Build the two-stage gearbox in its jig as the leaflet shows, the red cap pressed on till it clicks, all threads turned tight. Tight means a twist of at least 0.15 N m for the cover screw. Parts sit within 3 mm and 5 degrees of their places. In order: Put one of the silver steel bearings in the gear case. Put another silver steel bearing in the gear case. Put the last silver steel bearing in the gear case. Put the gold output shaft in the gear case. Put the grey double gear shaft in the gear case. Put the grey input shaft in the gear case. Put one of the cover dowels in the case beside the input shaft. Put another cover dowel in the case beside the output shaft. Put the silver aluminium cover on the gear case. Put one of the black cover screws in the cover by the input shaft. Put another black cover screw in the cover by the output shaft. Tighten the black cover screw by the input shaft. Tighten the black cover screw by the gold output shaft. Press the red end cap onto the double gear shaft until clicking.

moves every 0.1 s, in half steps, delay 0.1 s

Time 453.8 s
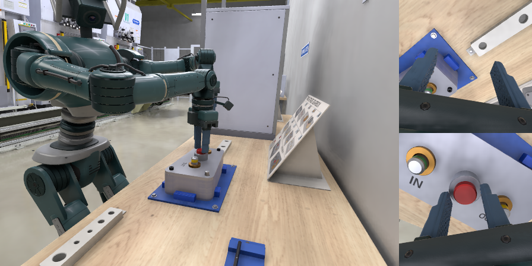C514 R501557432499600499548500412038e454509375 L504540491500600500591500540070e487490564

R482434487
R464432472
R444444457500500500500e464456446 Le500500500
R433456448500500500532e453460436
R427462445500500500500e445476437
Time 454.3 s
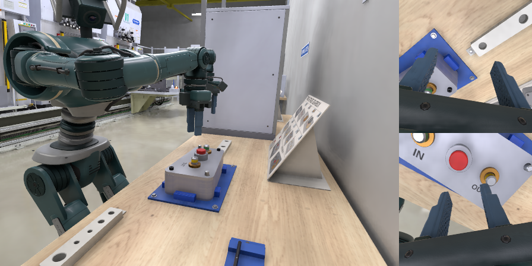C514 R491542425500600499548499412039e447500363 L504540491500600500591500540070e487490564

R427466447e442480443
R431466449e437466446
R442472457e442470455
R456480467e456484469
R475488480e472490482
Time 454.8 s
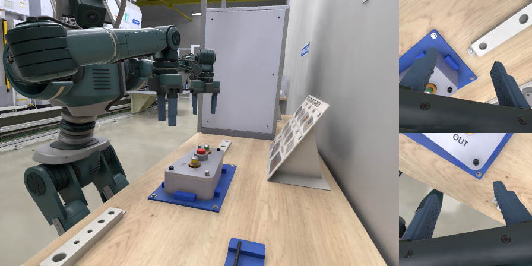C514 R473533412500600500548499412070e432493350 L504540491500600500591500540070e487490564

R489496492e489498492
R498500498500500500500
hold
R500500500
hold
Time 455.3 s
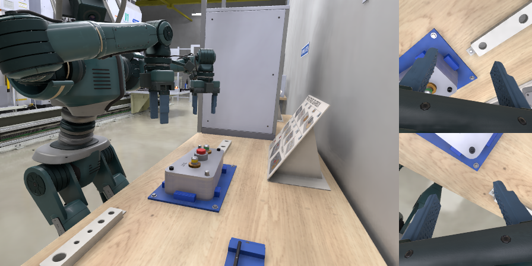C514 R471532410500600500548500412070e430493349 L504540491500600500591500540070e487490564

hold
hold
hold
hold
hold
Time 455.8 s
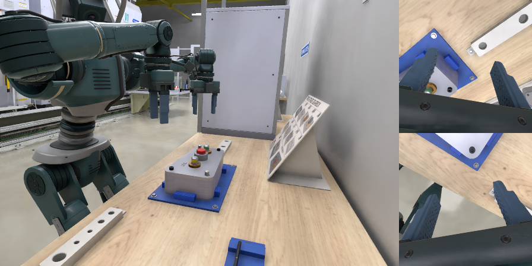C514 R471532410500600500548500412070e430493349 L504540491500600500591500540070e487490564

hold
hold
hold
hold
hold
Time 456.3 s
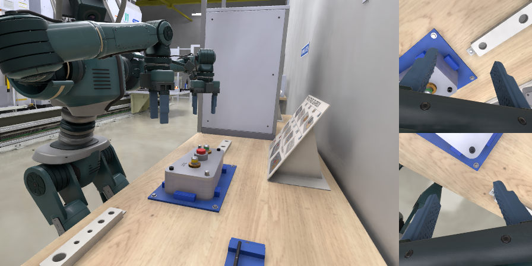C514 R471532410500600500548500412070e430493349 L504540491500600500591500540070e487490564

done
